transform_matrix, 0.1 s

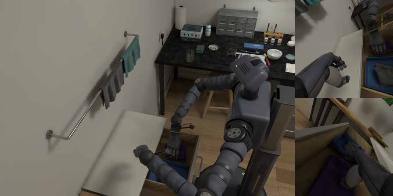R 395 77 31, -2 13 -99, -15 98 13, 48, tips 15 14 124, 21 77 125, 4 77 125, -13 77 122, -27 79 109. L 506 312 257, 6 -7 -100, -58 81 -9, 26, tips 15 -27 124, 21 -67 125, 4 -67 125, -13 -68 122, -28 -70 110. Base. Camera 159 1063 1458, 28 -68 -68, -94 -33 -6
right matrix: -0.989 -0.148 -0.016 0.395 -0.148 0.980 0.133 0.077 -0.004 0.134 -0.991 0.031; gripper: 0.048; thumb: 0.015 0.014 0.124; index: 0.021 0.077 0.125; middle: 0.004 0.077 0.125; ring: -0.013 0.077 0.122; little: -0.027 0.079 0.109
left matrix: -0.812 -0.582 0.056 0.506 -0.584 0.808 -0.074 0.312 -0.002 -0.093 -0.996 0.257; gripper: 0.026; thumb: 0.015 -0.027 0.124; index: 0.021 -0.067 0.125; middle: 0.004 -0.067 0.125; ring: -0.013 -0.068 0.122; little: -0.028 -0.070 0.110
base: 0.000 0.000 0.000

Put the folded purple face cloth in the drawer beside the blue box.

right matrix: -0.989 -0.146 -0.025 0.395 -0.148 0.975 0.166 0.080 0.000 0.168 -0.986 0.032; gripper: 0.056; thumb: 0.015 0.008 0.124; index: 0.021 0.080 0.125; middle: 0.004 0.080 0.125; ring: -0.013 0.080 0.122; little: -0.027 0.083 0.109
left matrix: -0.812 -0.582 0.056 0.506 -0.584 0.808 -0.074 0.312 -0.003 -0.092 -0.996 0.257
